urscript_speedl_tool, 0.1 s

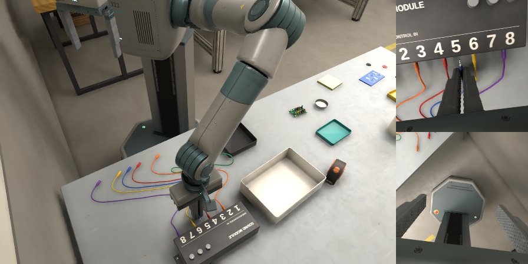R -306 461 751, 0 100 0, -95 0 32, 128. L -10 766 372, 0 100 0, -86 0 -51, 5. Camera 793, -1 74 67, 100 1 0

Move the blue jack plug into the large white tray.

speedl(in_tool([0.000, 0.000, 0.000, 0.00, 0.00, 0.00]), a=5) # right
rq_move(0) # right
speedl(in_tool([-0.010, -0.002, -0.062, 0.00, 0.00, 0.00]), a=5) # left
rq_move(255) # left
